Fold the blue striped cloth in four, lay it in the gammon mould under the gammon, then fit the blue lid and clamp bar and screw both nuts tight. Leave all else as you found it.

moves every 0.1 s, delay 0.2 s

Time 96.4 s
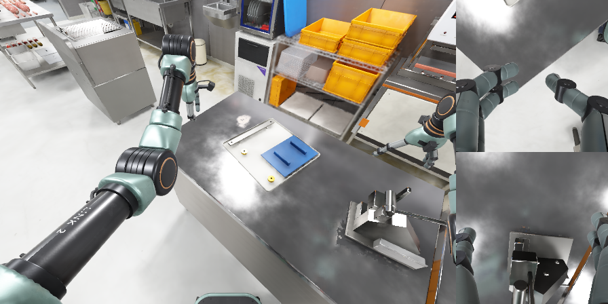C549 R650627351513598513594492466126t500425646i512574647m488574647e618592271 L470608388501599517501517401030t500524645i512477647m488477647e459582306 E500549

B512507525
B520514543
B525518555
B529521563
B529521564
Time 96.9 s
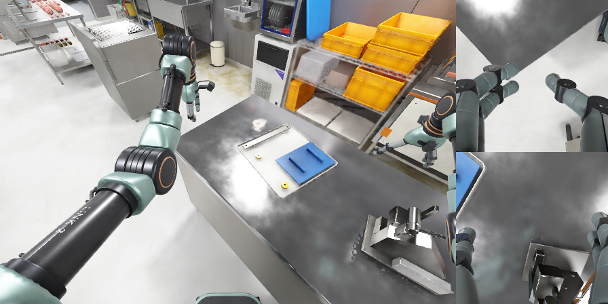C549 R649628353511598513594494466126t500425646i512574647m488574647e614593274 L468608390499598517501517402030t500524645i512477647m488477647e455582308 E500549

B526519558
B520515547
B513509530
B505503513
hold
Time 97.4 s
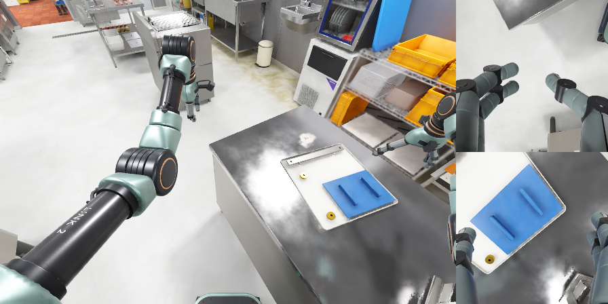C550 R651627351513598513594492466126t500425646i512574647m488574647e619592268 L470608388501599517501517401030t500524645i512477647m488477647e460582304 E500549

hold
hold
hold
hold
hold
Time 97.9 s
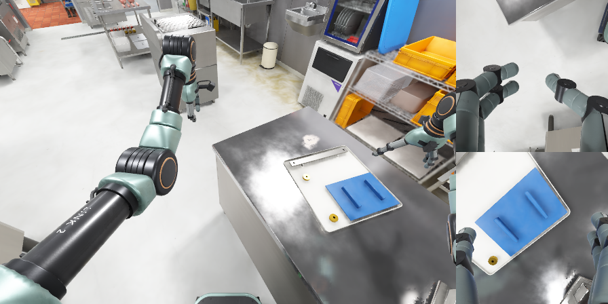C549 R650628352512598513594493466126t500425646i512574647m488574647e616592272 L469608389500599517501517401030t500524645i512477647m488477647e457582307 E500549

hold
hold
hold
hold
Rt500495497i500505497m500505497
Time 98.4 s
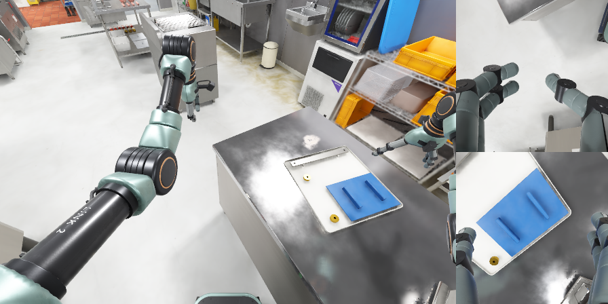C549 R650628352512598513594493466126t500425646i512574647m488574647e616592272 L469608389500599517501517401030t500524645i512477647m488477647e457582306 E500549

Rt500485491i500515492m500515492
Rt500478484i500523486m500523486
Rt500478483i500523485m500523485
Rt500486488i500515489m500515489
hold
